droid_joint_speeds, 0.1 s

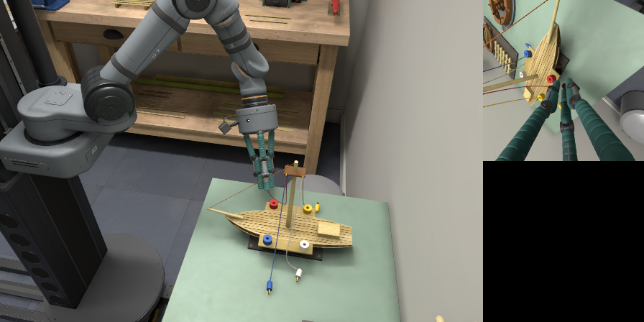R joints -1 -31 40 115 -68 52 -10, 579 31 85, 25 -52 -82, -92 15 -37, 15. Torso joints 706. Base. Camera 650 -666 801, -14 73 -67, 98 19 0

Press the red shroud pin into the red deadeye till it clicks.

[-0.19, -0.22, 0.26, 0.02, -0.72, 0.76, 0.38, 0.93, 0.000, 0.000, 0.000, 0.00]
